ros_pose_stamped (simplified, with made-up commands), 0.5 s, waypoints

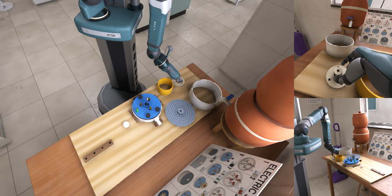R 136 493 63, -36 41 -84, 75 66 0, 26, tips 15 18 124, 15 75 126, 6 43 75. Base. Camera 732 419 748, -51 -10 -86, -23 97 2
pose: {position: {x: 0.1359, y: 0.4933, z: 0.0632}, orientation: {x: -0.397, y: -0.872, z: -0.117, w: 0.261}}
gripper: {position: 0.0263}
thumb: {thumb_x: 0.0151, thumb_y: 0.0181, thumb_z: 0.1244}
index: {index_x: 0.0151, index_y: 0.0753, index_z: 0.1256}
middle: {middle_x: 0.0061, middle_y: 0.0435, middle_z: 0.0746}
base: {forward: 0.0000, left: 0.0000, turn_left: 0.000}

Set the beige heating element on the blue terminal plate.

pose: {position: {x: 0.1300, y: 0.4981, z: 0.0477}, orientation: {x: -0.396, y: -0.873, z: -0.117, w: 0.261}}
gripper: {position: 0.0256}
thumb: {thumb_x: 0.0150, thumb_y: 0.0179, thumb_z: 0.1246}
index: {index_x: 0.0149, index_y: 0.0756, index_z: 0.1256}
middle: {middle_x: 0.0061, middle_y: 0.0427, middle_z: 0.0743}
